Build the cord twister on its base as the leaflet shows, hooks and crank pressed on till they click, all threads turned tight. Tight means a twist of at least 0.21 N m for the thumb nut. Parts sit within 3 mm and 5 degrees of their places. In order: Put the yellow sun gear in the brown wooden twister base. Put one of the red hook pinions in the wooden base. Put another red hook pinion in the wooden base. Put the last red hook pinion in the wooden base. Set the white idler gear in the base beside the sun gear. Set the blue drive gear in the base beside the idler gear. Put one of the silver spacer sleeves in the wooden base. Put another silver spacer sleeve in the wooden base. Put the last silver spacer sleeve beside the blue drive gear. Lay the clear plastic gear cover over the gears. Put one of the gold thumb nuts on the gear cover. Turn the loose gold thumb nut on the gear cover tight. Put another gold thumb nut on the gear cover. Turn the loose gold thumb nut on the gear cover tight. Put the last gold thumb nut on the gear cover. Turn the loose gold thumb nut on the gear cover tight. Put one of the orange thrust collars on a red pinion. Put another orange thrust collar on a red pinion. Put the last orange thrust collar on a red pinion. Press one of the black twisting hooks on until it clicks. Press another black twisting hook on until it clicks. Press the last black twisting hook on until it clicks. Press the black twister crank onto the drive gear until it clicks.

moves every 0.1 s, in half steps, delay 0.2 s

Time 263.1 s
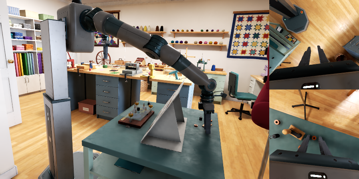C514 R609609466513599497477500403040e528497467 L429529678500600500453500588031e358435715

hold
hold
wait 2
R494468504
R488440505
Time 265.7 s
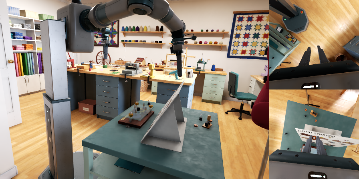C514 R569538496514599495469500405019e507452435 L429529678500600500453500588031e358435715

R418582557500504500500
R418582557502504501500
R418584557502504501500
R418584557502504501500
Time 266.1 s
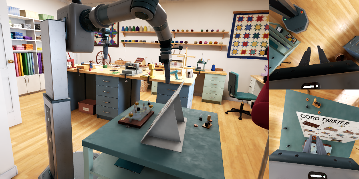C514 R555552507514599495467500406019e510456437 L429529678500600500453500588031e358435715

R418584557500504500500
R420582558500506500500
R420580556
R424578554500504500500
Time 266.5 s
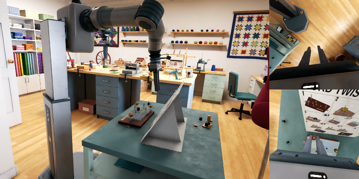C514 R540568517513599495464500407019e517465443 L429529678500600500453500588031e358435715

R429572547500504500500
R439564541
R454556530e514560538
R467546521500502500500e512544530
